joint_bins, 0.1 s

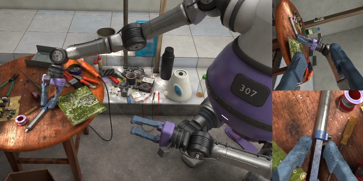R joints 35 43 2 32 72 -62 107, 570 -629 19, 59 24 -77, 38 -92 0, 21. L joints 33 5 -68 82 42 -1 81, 470 -206 165, 42 -91 0, 0 1 100, 40. Torso joints 10. Camera 867 162 835, -53 -50 -69, -71 71 3

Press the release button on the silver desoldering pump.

119 131 130 146 127 126 139 54 128 128 128 128 128 128 128 99 128
